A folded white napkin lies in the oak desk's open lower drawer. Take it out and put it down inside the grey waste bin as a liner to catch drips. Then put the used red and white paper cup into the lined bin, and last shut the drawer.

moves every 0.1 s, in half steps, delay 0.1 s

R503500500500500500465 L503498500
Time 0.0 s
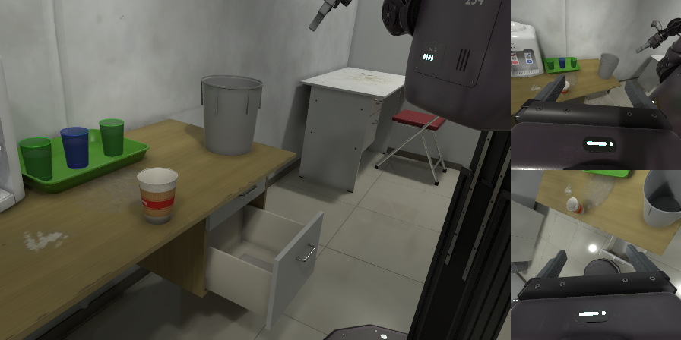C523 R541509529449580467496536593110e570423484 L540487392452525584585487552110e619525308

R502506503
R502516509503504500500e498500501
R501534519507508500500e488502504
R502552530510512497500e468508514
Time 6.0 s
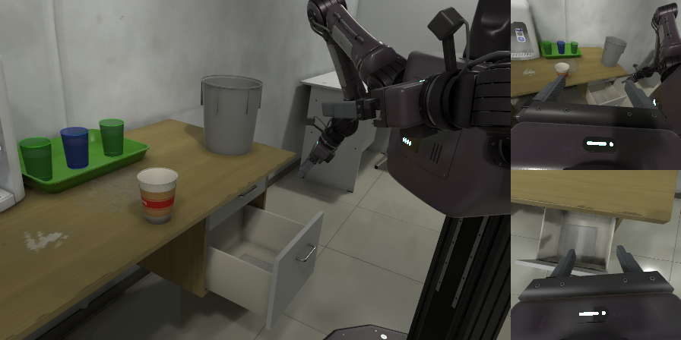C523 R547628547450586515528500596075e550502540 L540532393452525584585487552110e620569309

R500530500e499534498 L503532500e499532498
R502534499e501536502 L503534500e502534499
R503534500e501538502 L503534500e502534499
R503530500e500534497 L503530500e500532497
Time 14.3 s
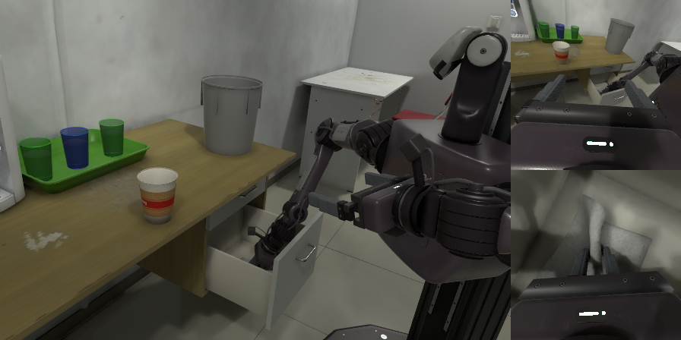C523 R509721528449586498497500600027e572596558 L540566392452525584585487552110e619604308

R506506501500500497490
R504506499499500498491
R504506502500500500491
R504506502
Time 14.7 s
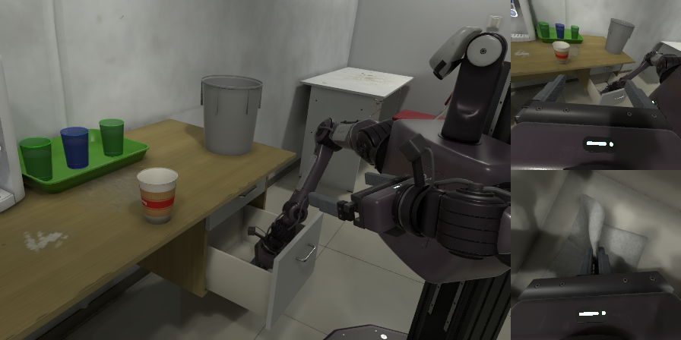C523 R509721528449586498497500600008e572596558 L540566392452525584585487552110e619604308

hold
R506506501500500497500
hold
R504506502500500497495
hold
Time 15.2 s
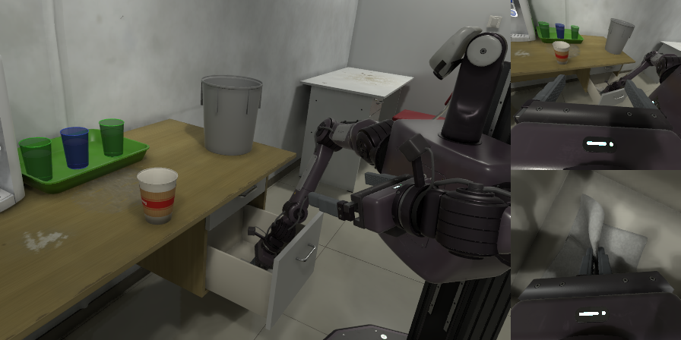C523 R509721528450586498497500600004e572596558 L540566392452525584585487552110e619604308

R504506502500500500500
hold
hold
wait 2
R504488505
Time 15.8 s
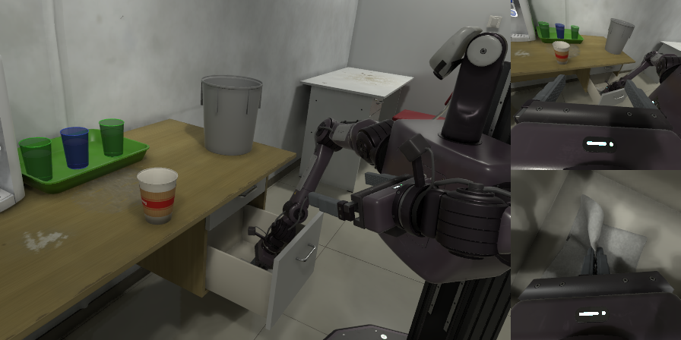C523 R509721528449586498497500600004e572596558 L540566392452525584585487552110e619604308

R504470509500504500500
R508448514501506504500
R517434520501508504500
R525430524501510504500
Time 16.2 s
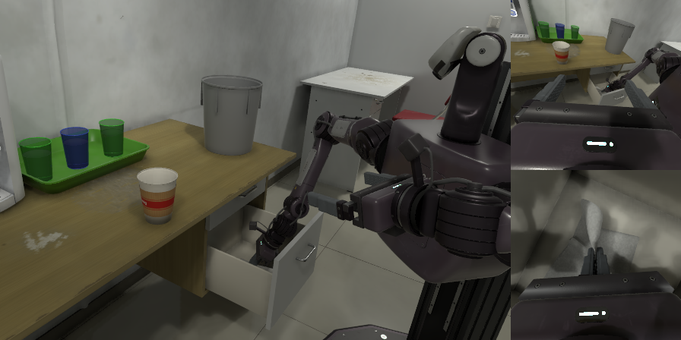C523 R510715530449586500499500600004e569588559 L539566393452525584585487552110e619604308

R532430526500510503500
R540432528500510503500
R546434528500512503500
R548434529501512502500
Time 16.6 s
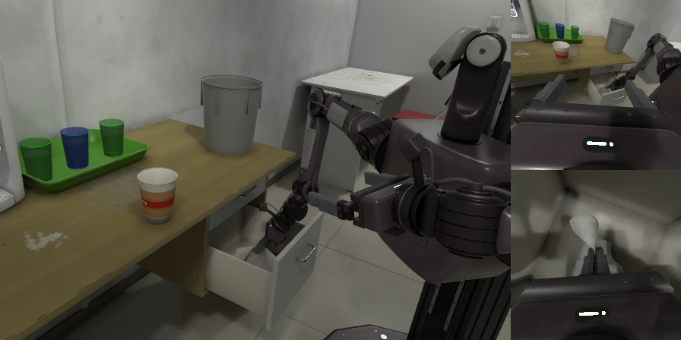C523 R519698537447584504508500600004e558564555 L540566392452525584585487552110e619604308

R552434531501512502500
R557434530500514500500
R560432528500514500500
R562430527500514497500
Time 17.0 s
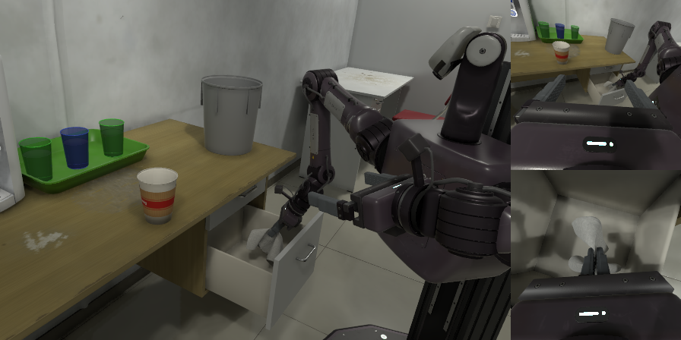C523 R529685542447584509517500599004e554552550 L540566393452525584585487552110e619604308

R563428525500516497500
R563428521499516496500
R557430517498514494500e491450457
R544444510499510496500
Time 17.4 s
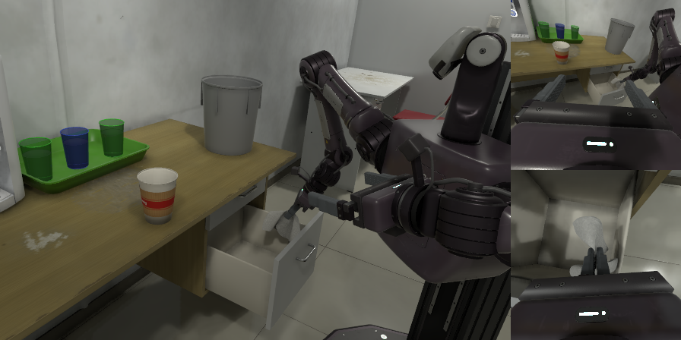C523 R542669548451586515528499596004e549540541 L540566393452525584585487552110e619604308

R531464505498506497500
R518480504
R508490501499502498500
hold
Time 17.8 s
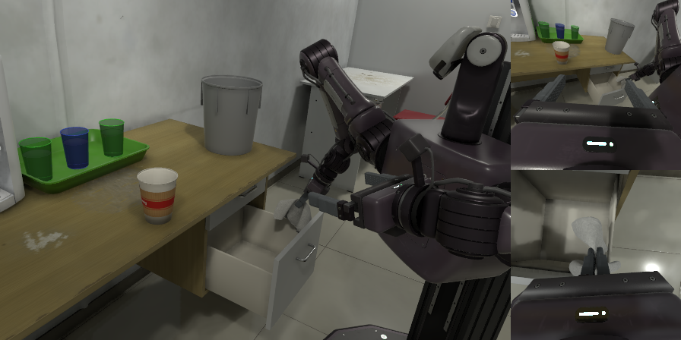C523 R549660550454587516533500594004e548533535 L540566392452525584585487552110e619604308

R503498500
hold
hold
hold
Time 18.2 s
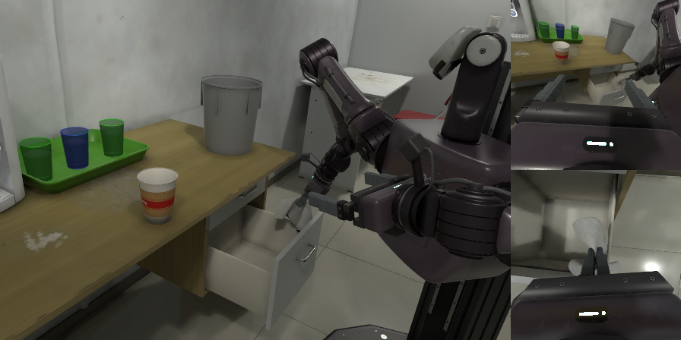C523 R550659550455588517534500594004e547533534 L540566392452525584585487552110e619604308

hold
R502500499
hold
R502500499
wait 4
R500494500 L503494500
R500484500e502484499 L503484500e500484500
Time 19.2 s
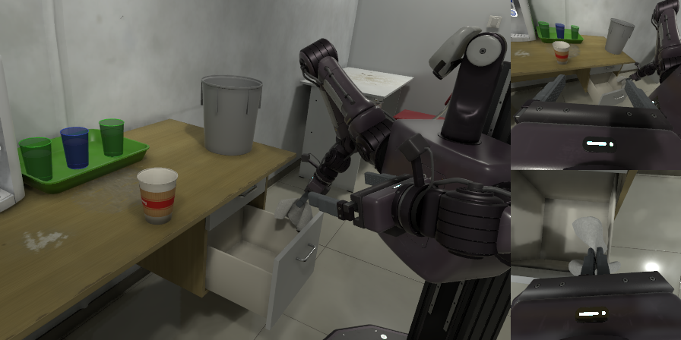C523 R550659550455588517534500594004e547533534 L540566393452525584585487552110e619604308

R503472500e501472502 L502474499e500474500
R503464500e501464502 L502464499e500464500
R502456499e498458497 L503456500e500456497
R502448499e496452491 L503448500e499448496
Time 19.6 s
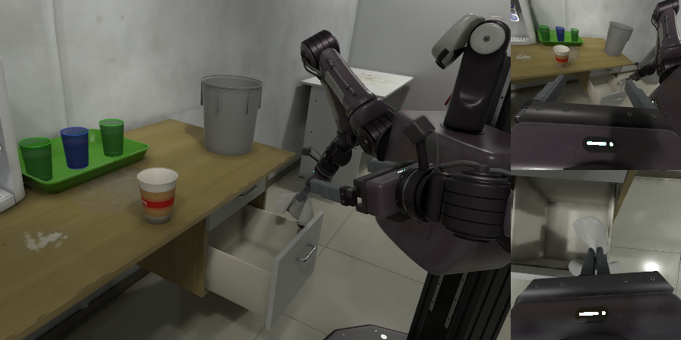C523 R550651550455587517534500594004e547525533 L540558393452525584585487552110e619596308

R503450500e497454492 L502450499e499450496
R503456500e500458497 L502458499e500458500
R502460499e500460500 L503460500e500462500
R502460499e500460500 L503460500e500460500
